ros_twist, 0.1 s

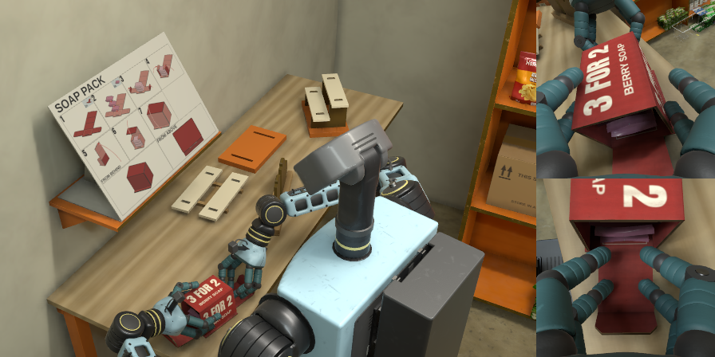R 415 -67 829, 5 62 -79, 100 -8 0, 25, tips 19 -21 131, 19 21 131, -19 21 131, -19 -21 131. L 415 41 862, -8 -93 -37, -93 20 -32, 78, tips 19 47 131, 19 -47 131, -19 -49 131, -19 49 131. Base. Camera -372 734 2021, 51 -61 -60, -77 -64 -1

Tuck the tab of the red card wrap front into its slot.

right_twist: {linear: {x: 0.000, y: 0.000, z: 0.000}, angular: {x: 0.00, y: 0.00, z: 0.00}}
right_gripper: {position: 0.026}
right_thumb: {thumb_x: 0.000, thumb_y: 0.000, thumb_z: 0.000}
right_index: {index_x: 0.000, index_y: 0.000, index_z: 0.000}
right_middle: {middle_x: 0.000, middle_y: 0.012, middle_z: 0.000}
right_ring: {ring_x: 0.000, ring_y: 0.000, ring_z: 0.000}
left_twist: {linear: {x: 0.007, y: 0.001, z: -0.001}, angular: {x: 0.05, y: -0.05, z: 0.01}}
left_gripper: {position: 0.069}
left_thumb: {thumb_x: 0.000, thumb_y: -0.040, thumb_z: 0.000}
left_index: {index_x: 0.000, index_y: 0.060, index_z: 0.000}
left_middle: {middle_x: 0.000, middle_y: 0.050, middle_z: 0.004}
left_ring: {ring_x: 0.000, ring_y: -0.046, ring_z: -0.002}
cmd_vel: {linear: {x: 0.000, y: 0.000}, angular: {z: 0.00}}
